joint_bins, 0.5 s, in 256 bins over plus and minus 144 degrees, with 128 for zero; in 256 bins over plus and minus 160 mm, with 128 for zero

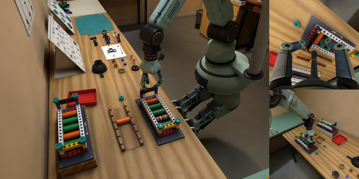R joints -20 16 108 -5 45 -71, 412 151 114, 0 0 -100, -8 100 0, 37, tips 0 -27 146, 23 13 146, -23 13 147. Torso joints 151. Base. Camera 647 838 683, -17 -75 -64, -97 25 -3

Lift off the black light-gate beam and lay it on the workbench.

129 130 129 128 125 128 66 128 128 128 128 128 128 128 128 128 128 128 128 128
